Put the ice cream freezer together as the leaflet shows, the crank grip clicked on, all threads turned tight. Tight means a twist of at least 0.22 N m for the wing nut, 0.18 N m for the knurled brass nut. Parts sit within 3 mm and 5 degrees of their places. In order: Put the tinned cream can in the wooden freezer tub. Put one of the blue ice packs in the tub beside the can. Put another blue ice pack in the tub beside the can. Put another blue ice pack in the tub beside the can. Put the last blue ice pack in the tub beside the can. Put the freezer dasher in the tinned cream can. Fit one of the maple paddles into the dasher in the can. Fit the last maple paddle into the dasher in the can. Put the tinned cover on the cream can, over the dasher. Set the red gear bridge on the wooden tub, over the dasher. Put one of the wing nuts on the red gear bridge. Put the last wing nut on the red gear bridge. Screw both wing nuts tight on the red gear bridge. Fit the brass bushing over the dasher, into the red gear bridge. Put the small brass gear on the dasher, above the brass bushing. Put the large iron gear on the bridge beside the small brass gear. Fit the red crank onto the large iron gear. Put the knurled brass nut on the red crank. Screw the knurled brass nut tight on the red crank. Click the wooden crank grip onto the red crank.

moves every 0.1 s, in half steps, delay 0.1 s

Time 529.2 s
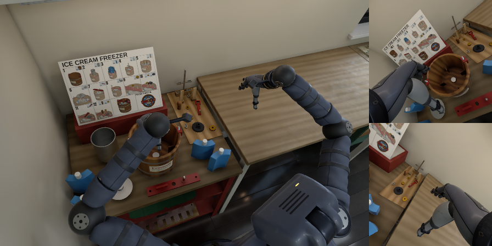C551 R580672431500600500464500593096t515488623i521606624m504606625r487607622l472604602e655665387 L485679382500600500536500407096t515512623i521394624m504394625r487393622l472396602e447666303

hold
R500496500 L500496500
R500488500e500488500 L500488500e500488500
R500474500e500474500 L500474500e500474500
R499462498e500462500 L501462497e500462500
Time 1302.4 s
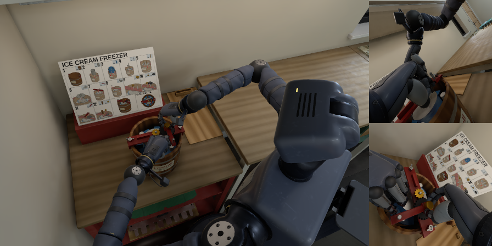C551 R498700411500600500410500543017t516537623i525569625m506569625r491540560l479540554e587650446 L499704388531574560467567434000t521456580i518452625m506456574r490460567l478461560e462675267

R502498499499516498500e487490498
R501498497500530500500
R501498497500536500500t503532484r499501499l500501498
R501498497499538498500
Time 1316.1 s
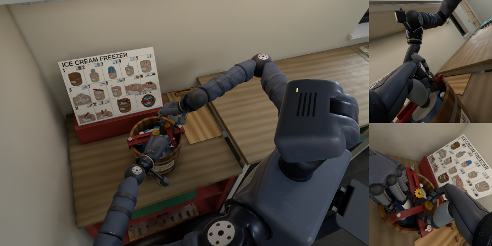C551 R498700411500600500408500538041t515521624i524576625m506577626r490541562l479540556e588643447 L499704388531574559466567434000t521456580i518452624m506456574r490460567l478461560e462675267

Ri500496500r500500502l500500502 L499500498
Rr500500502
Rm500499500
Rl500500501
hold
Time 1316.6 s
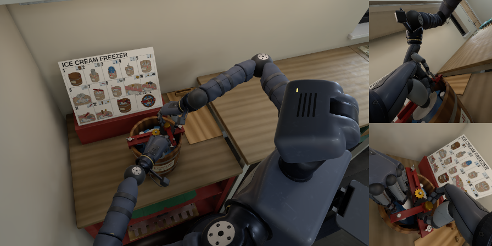C551 R498700411500600500408500538038t515521624i523573625m506573625r490540566l478540559e587643447 L499704388531574560467567434000t521456580i518452624m506456574r490460567l478461560e462675267

hold
hold
R499500498l501499501
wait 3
R494492502 L491496497
R488482502 L481486494
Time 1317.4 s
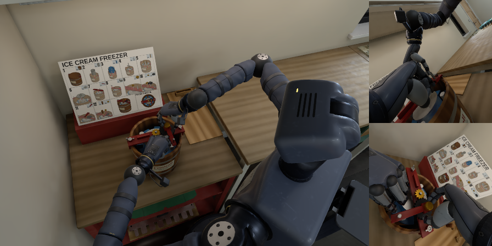C551 R497700410500600500408500538037t515521624i523573625m506573625r490540566l479539560e587643447 L499704388531574560467567434000t521456580i518452624m506456574r490460567l478461560e462675267

R490464501 L483464493
R496452499 L488446496
R500452500 L469448496497492503500
R502462499499500498500 L442462492494484502500e485444482
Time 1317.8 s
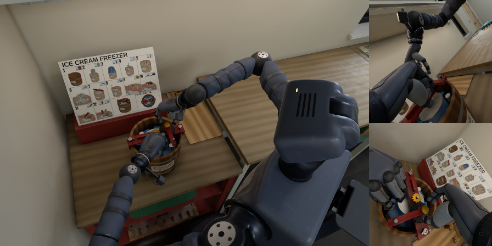C551 R495693411500600500408500538037t515521624i523573625m506573625r490540566l479539560e586640446 L495697387531574560467567434000t521456580i518452624m506456574r490460567l478461560e460670266

R500478500 L418478490492480503500
L407490487492478503500
L401492489492476503500
R500500500 L403492488491474503500
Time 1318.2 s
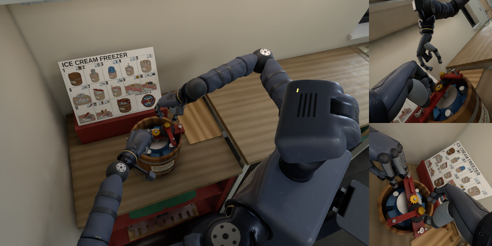C551 R496688411501600500408501538037t515521624i523573625m506573625r490540566l479539560e586638446 L479692385521578559475563427000t521456580i518452624m506456574r490460567l478461560e458660261

L403492488491474503500
L403492488491474503500e496460493
L403494488492476501500e495458497
L401492487492476501500e496460499
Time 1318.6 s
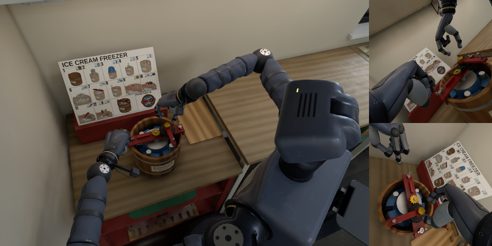C551 R496687411501600500408501538037t515521624i523573625m506573625r490540566l479539560e586637446 L455690382507582556490557418000t521456580i518452624m506456574r490460567l478461560e457650258

L401492489490474501500e496468506
L408492489490476501500e495468510
L427494491492480501500
L447496494496486501500
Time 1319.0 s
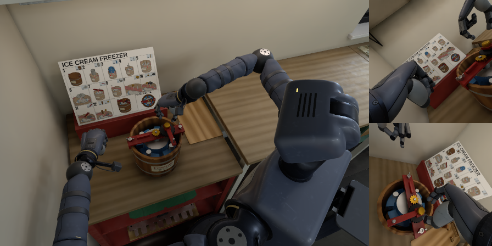C551 R496687411501600500408501538037t515521624i523573625m506573625r490540566l479539560e586637446 L436689380499585552504552415000t521456580i518452624m506456574r490460567l478461560e456646259

L473498496
L491500499498498501500
hold
hold
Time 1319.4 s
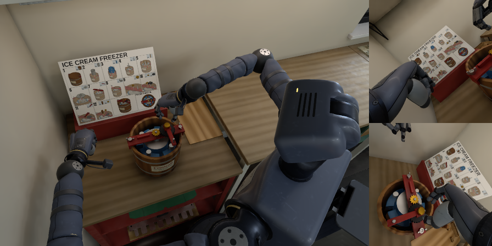C551 R496688411501600500408501538037t515521624i523573625m506573625r490540566l479539560e586637446 L429688379495587550509550414000t521456580i518452624m506456574r490460567l478461560e456643261

hold
hold
Rt500499501i500502501
Rt500492501i499510502m499491495
Rt500481502i496521502m499475477
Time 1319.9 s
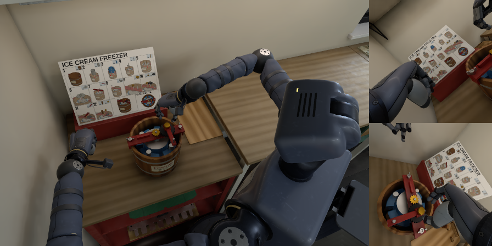C551 R496688411501600500408501538039t515520625i523574626m506573625r490540566l479539560e586637446 L429688379495587550509550414000t521456580i518452624m506456574r490460567l478461560e456643261

Rt500473499i494527498m499474462
Rt500475497i494522496m499482459
Rm500494473
Ri496505498
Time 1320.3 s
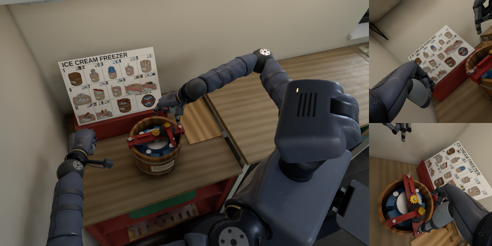C551 R496688411501600500408501538067t515492624i517603625m505544583r490540566l479539560e586637446 L429688379495587550509550414000t521456580i518452624m506456574r490460567l478461560e456643261

Ri498501500m501500495
Ri499500500
hold
hold
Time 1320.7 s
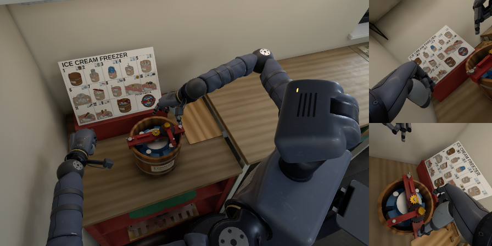C551 R496688411501600500408501538072t515488623i515606624m507544574r490540566l479539560e586637446 L429688379495587550509550414000t521456580i518452624m506456574r490460567l478461560e456643261

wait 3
R501500497509488503500t500514502i500486502
R503502495518476504500t500517502i500482502
R504502494521472506500t500515501i500485501e509490501
R504502494521472506500t500510500i500489500
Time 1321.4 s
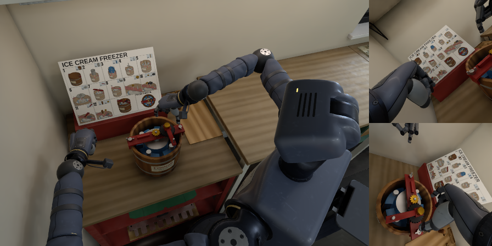C551 R496688410498600509404496528051t515501625i515591626m507544574r490540566l479539560e586637447 L429688379495587550509550414000t521456580i518452624m506456574r490460567l478461560e456643261

R506502494521472506500t500511500i500489500
R505502496523472505500t500513500i500489500
R505504496523472505500t500511500i500490500
R504502494521472506500t500508500i500495500
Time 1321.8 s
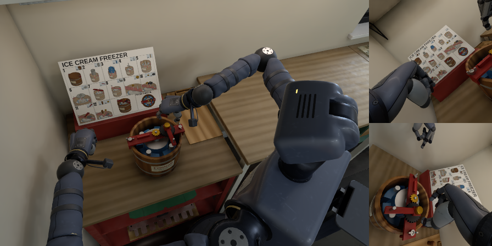C551 R496688410491597524401489506031t515515625i515578626m507544574r490540566l479539560e589636447 L429688379495587550509550414000t521456580i518452624m506456574r490460567l478461560e456643260

R504504494521472506500t500501499i500495499
R505504496521472506500t501513497i502483496m500500498r500500498l500501498
R505504496521472506500t500502499i500496499m499500500r499500500l500501500
R505502496521472506500t501514498i501489498m500500498r500500498l500500498
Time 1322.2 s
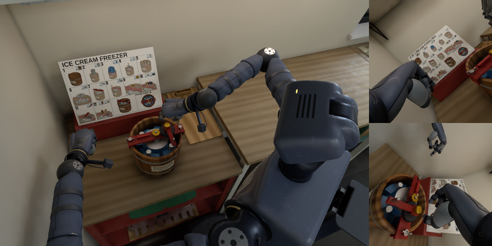C551 R497689409481591536402486483015t515524623i516565624m507544573r490540565l479539559e591637448 L429688379495587550509550414000t521456580i518452624m506456574r490460567l478461560e456643260

R507504496523472505500t500495501i499509502m500500501r500500501l500500501
R505504496523472505500e511494501
R505504496521472506500l500500501
R506502498521472506500
